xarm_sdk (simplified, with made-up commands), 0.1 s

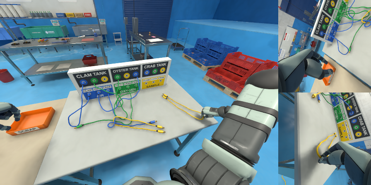R 254 -593 829, 14 -22 -97, 90 43 3, 0, tips 12 34 106, 13 46 106, 5 38 53, -8 36 47. L 475 276 1079, 9 19 -98, -91 42 0, 10, tips 12 -23 104, 13 -55 105, 5 -37 63, -8 -34 55. Base. Head -27 41. Camera 127 -39 1369, 67 -34 -66, -45 -89 0
right.set_servo_cartesian([254.4, -592.6, 829.4, 178.3, 14.8, 114.9])
right.set_gripper_position(0)
right.move_thumb(11.5, 34.0, 105.9)
right.move_index(13.4, 46.4, 106.3)
right.move_middle(5.1, 37.8, 52.9)
right.move_ring(-8.3, 35.8, 47.2)
left.set_servo_cartesian([475.0, 275.7, 1079.1, -179.9, 12.0, -114.9])
left.set_gripper_position(111)
left.move_thumb(12.5, -22.9, 104.5)
left.move_index(12.8, -55.2, 105.1)
left.move_middle(5.2, -36.9, 62.7)
left.move_ring(-8.5, -33.8, 55.2)
base.move(0.0, 0.0, 0.0)
head.move(-26.7, 41.4)

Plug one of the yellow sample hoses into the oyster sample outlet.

right.set_servo_cartesian([251.7, -593.8, 821.4, 178.3, 14.8, 115.0])
right.move_thumb(14.1, 52.6, 99.3)
right.move_index(17.4, 27.1, 98.2)
right.move_middle(5.1, 37.8, 52.7)
left.set_servo_cartesian([475.0, 275.8, 1079.1, -179.9, 12.0, -114.9])
left.move_thumb(12.6, -22.8, 104.5)
left.move_index(12.7, -55.2, 105.1)
left.move_middle(5.1, -36.8, 62.7)
left.move_ring(-8.5, -33.7, 55.6)
